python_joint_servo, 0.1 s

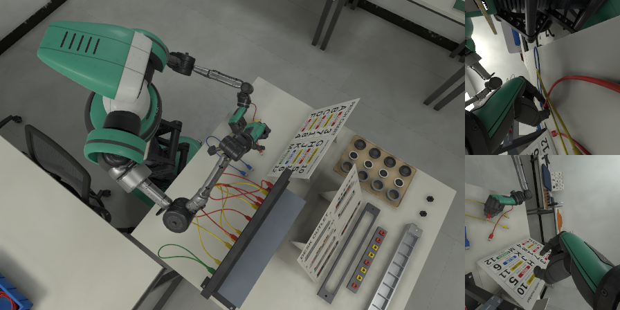R joints 66 35 -29 110 73 -86 -49, 540 -100 340, 57 0 -82, 0 100 0, 16, tips 15 25 124, 15 69 126, 6 44 74, -10 40 66, -22 39 59. L joints 26 29 -25 89 94 -81 -148, 461 64 24, 44 -68 -58, 84 54 1, 4, tips 15 -32 124, 16 -57 125, 6 -45 63, -10 -43 56, -22 -42 51. Torso joints 228. Base. Camera 474 -532 1310, -4 36 -93, 100 9 0
right.servo_j([1.147, 0.609, -0.497, 1.913, 1.265, -1.502, -0.863])
right.gripper.move(0.016)
right.move_thumb(0.015, 0.025, 0.124)
right.move_index(0.015, 0.069, 0.126)
right.move_middle(0.006, 0.044, 0.074)
right.move_ring(-0.010, 0.040, 0.066)
right.move_little(-0.022, 0.039, 0.059)
left.servo_j([0.452, 0.509, -0.444, 1.560, 1.643, -1.422, -2.586])
left.gripper.move(0.004)
left.move_thumb(0.015, -0.032, 0.124)
left.move_index(0.016, -0.057, 0.125)
left.move_middle(0.006, -0.045, 0.063)
left.move_ring(-0.010, -0.043, 0.056)
left.move_little(-0.022, -0.042, 0.051)
torso.move(0.228)
base.move(0.000, 0.000, 0.000)

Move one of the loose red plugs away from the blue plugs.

right.move_index(0.015, 0.069, 0.125)
right.move_middle(0.006, 0.044, 0.075)
right.move_little(-0.021, 0.039, 0.059)
left.servo_j([0.442, 0.515, -0.440, 1.564, 1.646, -1.421, -2.593])
left.gripper.move(0.000)
left.move_thumb(0.016, -0.041, 0.121)
left.move_index(0.017, -0.049, 0.124)
left.move_little(-0.021, -0.041, 0.052)
